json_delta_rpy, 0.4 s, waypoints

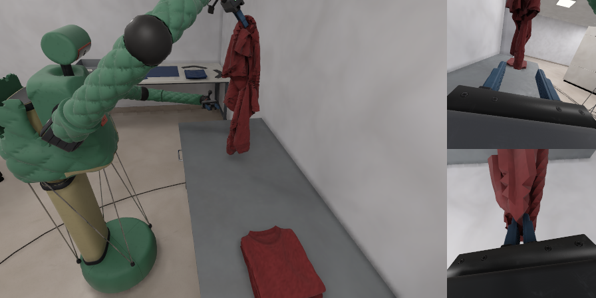R 821 -21 1688, 65 0 -76, -15 98 -13, 8. L 777 388 1098, 15 -98 15, -99 -15 0, 59. Base. Camera 488 -1086 1814, 20 79 -58, 98 -21 5

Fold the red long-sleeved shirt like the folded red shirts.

{"right": {"position": {"x": -0.6, "y": 0.0, "z": 0.8}, "rotation": {"roll": -0.1, "pitch": 0.0, "yaw": 0.4}, "grip": 0.05}, "left": {"position": {"x": -0.2, "y": 0.6, "z": 0.0}}, "base": {"forward": 0.3, "left": -0.3, "turn_left": 0.0}}
